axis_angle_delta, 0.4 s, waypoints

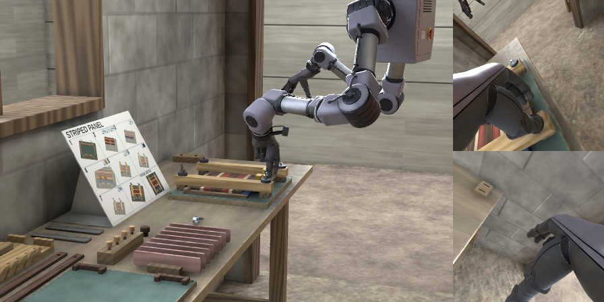R 479 -340 237, 0 0 -100, 100 0 0, 96, tips 15 -12 123, 26 105 124, 5 106 125, -16 106 122, -40 102 103. L 298 320 98, 0 0 -100, -18 98 0, 32, tips 18 -26 124, 23 -73 125, 5 -73 125, -11 -40 66, -27 -38 59. Base. Camera -557 2257 597, 45 -87 -20, -89 -46 1

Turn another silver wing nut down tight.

right position: 0.0 0.0 0.0; thumb: 0.0 0.0 0.0; index: 0.0 0.0 0.0; ring: 0.0 0.0 0.0
left position: 3.6 -0.2 -0.1; rotation: 0.02 -0.03 1.00 7.9; gripper: 4.1; thumb: -0.3 0.9 0.1; index: 0.0 0.0 0.0; ring: 0.0 0.0 0.0; little: 0.0 0.0 0.0
base: 0.0 0.0 0.0
